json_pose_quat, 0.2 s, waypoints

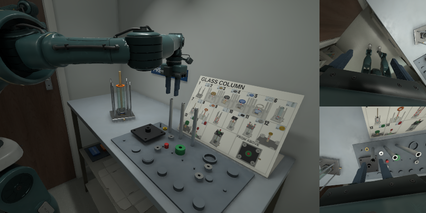R 397 -559 213, 1 0 -100, -51 -86 0, 36. L 393 137 338, 0 0 -100, 0 -100 0, 110. Base. Camera -299 -676 412, 91 22 -36, 25 -97 3
{"right": {"position": [0.397, -0.559, 0.213], "rotation": [0.001, -0.964, 0.265, -0.003], "gripper": 0.036}, "left": {"position": [0.393, 0.137, 0.338], "rotation": [0.000, 1.000, 0.001, 0.000], "gripper": 0.110}, "base": [0.000, 0.000, 0.000]}

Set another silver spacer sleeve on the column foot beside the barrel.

{"right": {"position": [0.397, -0.559, 0.209], "rotation": [0.001, -0.964, 0.265, -0.002]}}
